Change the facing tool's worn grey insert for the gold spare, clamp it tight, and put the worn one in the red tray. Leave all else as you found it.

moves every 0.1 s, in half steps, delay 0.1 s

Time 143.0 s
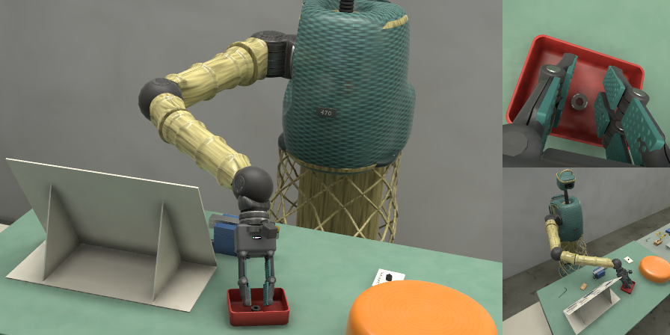C522 R511702590508580440401500487031e447647729

R502418512e491466505
R502414533
R503420556500500500517
R504424572
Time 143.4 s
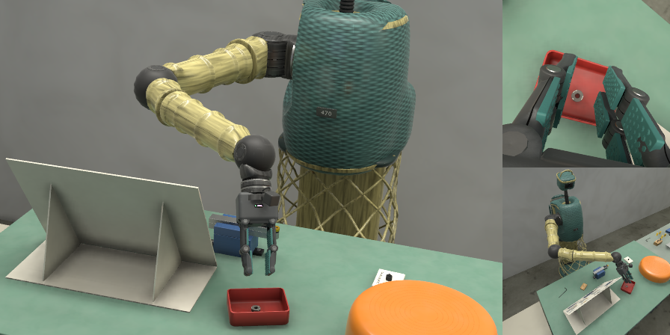C522 R511684597507579440401500487031e442639733

R504434580500500500540
R503446583502500499533
R502456581502500499525e456478541
R504468566
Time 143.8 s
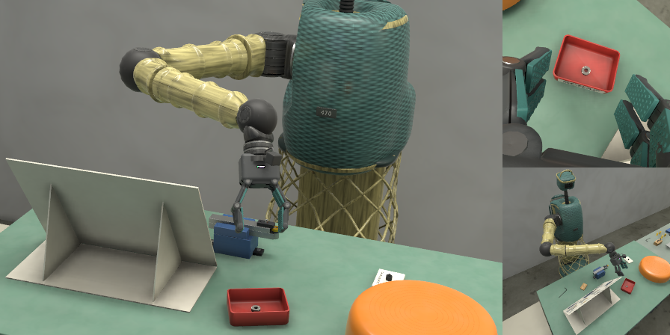C522 R512672615507579439401500487088e431631742

R504480545
R502492520
hold
hold
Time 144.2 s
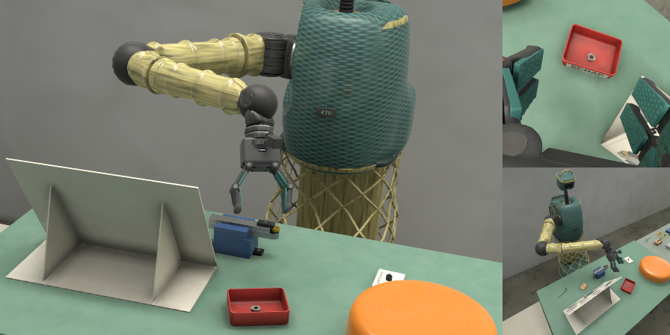C522 R512669620508579439401500487090e428630745

hold
hold
hold
hold
